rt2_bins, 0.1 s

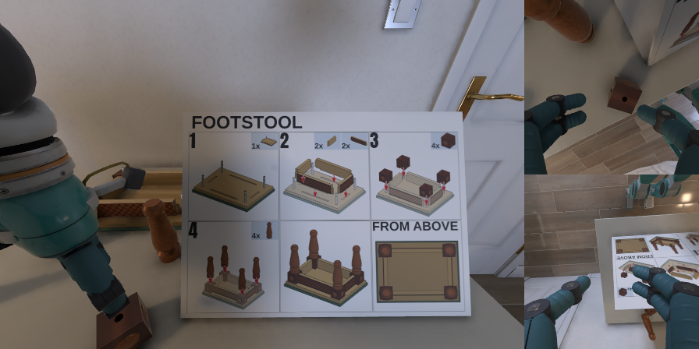R 354 -303 1113, 0 -1 -100, 0 100 -1, 51, tips 0 -35 145, 12 33 146, -12 33 146. L 325 194 846, 0 0 -100, -56 -83 0, 58, tips 0 38 136, 12 -37 137, -12 -37 137. Base. Head 0 28. Camera 199 0 1066, 88 0 -47, 0 -100 0

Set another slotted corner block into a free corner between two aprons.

0 128 128 128 128 128 128 152 128 128 128 128 128 128 128 128 128 125 125 126 128 128 115 138 128 128 128 128 128 128 128 128 128 128 128 128 128 128
